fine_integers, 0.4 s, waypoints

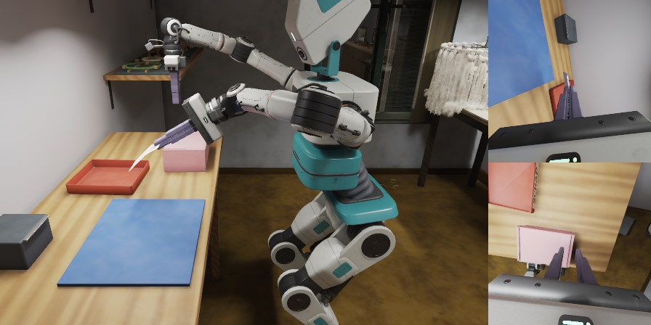R 562 -235 1012, 0 0 -100, -5 -100 0, 29. L 573 190 993, 87 -5 -49, 49 -3 87, 0. Base. Camera 419 1142 1351, -8 -91 -40, -100 8 0
56202,-23519,101228,-31363,842,32,2899,57323,18951,99323,16148,15258,8887,1,0,0,0

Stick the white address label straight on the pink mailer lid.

56214,-23536,101184,-31358,845,33,2899,52057,5185,98948,15883,15063,9100,0,1,0,0
